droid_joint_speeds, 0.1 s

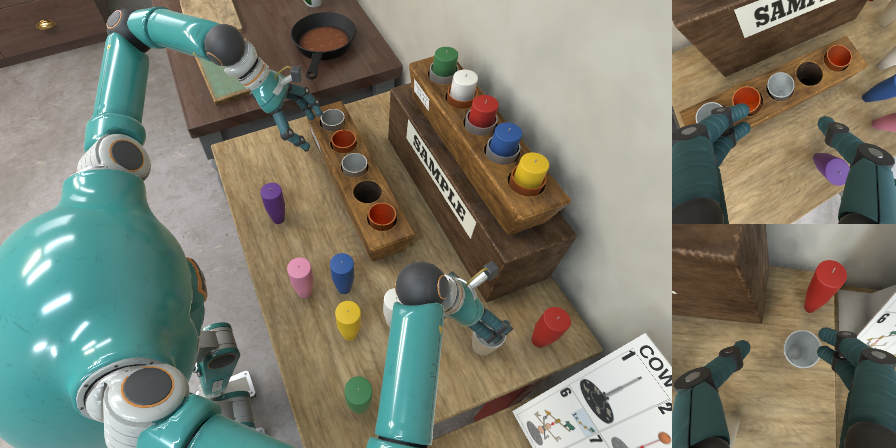R joints 93 70 -48 108 61 -83 138, 638 -223 127, 59 1 -81, 14 -99 10, 76, tips 0 -47 146, 12 46 146, -12 46 147. L joints 71 101 -16 131 -82 70 -60, 470 241 206, 50 -29 -82, -50 -87 0, 76, tips 0 47 146, 12 -46 146, -12 -46 147. Torso joints 366. Base. Camera 317 -478 934, 14 54 -83, 94 -34 -5

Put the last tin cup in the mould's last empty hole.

[-0.18, 0.10, 0.02, -0.07, -0.03, 0.21, -0.13, 0.39, 0.000, 0.000, 0.000, 0.000, 0.000, 0.000, 0.000, 0.000, 0.000, 0.00, 0.00, 0.00, 0.00, 0.00, 0.00, 0.00, 0.39, 0.000, 0.000, 0.000, 0.000, 0.000, 0.000, 0.000, 0.000, 0.000, 0.000, 0.000, 0.000, 0.00]
